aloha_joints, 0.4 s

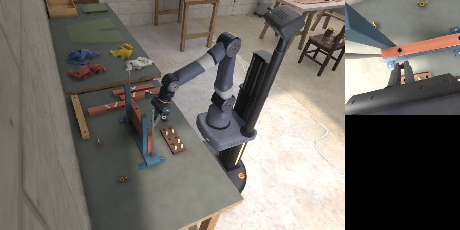R joints -6 15 93 0 51 0, 513 46 972, 35 3 -94, 10 -100 0, 11. Torso joints 400. Base. Camera 841 846 1789, -35 -66 -67, -91 41 7
[-0.103, 0.265, 1.624, -0.008, 0.893, 0.008, 0.10, 0.400, 0.000, 0.000, 0.000]

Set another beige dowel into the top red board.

[-0.100, 0.366, 1.471, -0.006, 0.953, 0.001, 0.00, 0.400, 0.000, 0.000, 0.000]
